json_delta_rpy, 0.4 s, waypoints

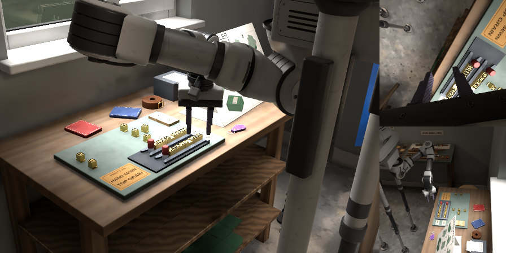R 527 -70 131, 1 0 -100, 72 69 1, 40. Base. Camera -117 678 618, 60 -67 -44, -73 -68 3

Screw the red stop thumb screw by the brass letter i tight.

{"arm": {"position": {"x": -25.0, "y": -11.9, "z": 6.9}, "rotation": {"roll": 0.0, "pitch": 0.3, "yaw": 0.0}}, "base": {"forward": -0.7, "left": 0.2, "turn_left": 0.0}}
